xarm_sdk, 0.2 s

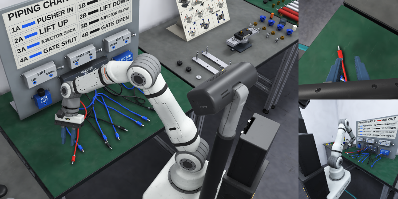R 532 203 80, -20 46 -87, 92 39 0, 28. Base. Camera -219 809 1222, 37 -62 -69, -83 -55 4
arm.set_servo_cartesian([531.7, 203.2, 80.1, -179.7, -30.1, 112.9])
arm.set_gripper_position(213)
base.move(0.0, 0.0, 0.0)

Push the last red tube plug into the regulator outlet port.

arm.set_servo_cartesian([523.9, 218.7, 62.8, -180.0, -30.5, 122.6])
base.move(-0.1, 0.0, 0.0)
